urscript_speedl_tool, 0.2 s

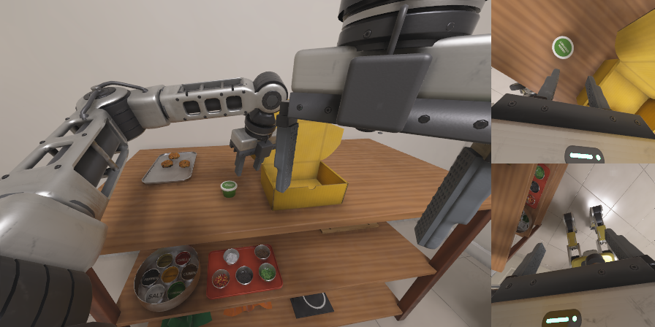R 93 103 130, 0 100 0, 81 0 -58, 110. L 6 222 413, -18 94 30, 85 0 52, 49. Base. Head 36 27. Camera 335, 0 45 89, 100 0 0

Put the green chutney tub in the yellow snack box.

speedl(in_tool([0.000, 0.000, 0.000, 0.00, 0.00, 0.00]), a=5) # right
rq_move(0) # right
speedl(in_tool([0.039, -0.036, 0.052, -0.12, 0.01, 0.33]), a=5) # left
rq_move(105) # left
set_base([0.000, 0.000, 0.00])
set_head([0.00, 0.00])
